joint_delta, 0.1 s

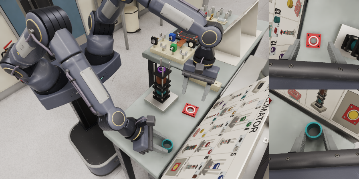R joints -32 65 -34 84 95 30 69, 641 14 28, 49 49 -72, 71 -70 0, 39. L joints -18 54 -44 65 32 68 84, 614 213 114, 7 -25 -97, -96 -28 1, 64. Torso joints 584. Base. Camera 834 -220 630, -56 41 -72, 67 74 -9

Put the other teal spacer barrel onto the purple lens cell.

R497495498501493501508498 B500500500
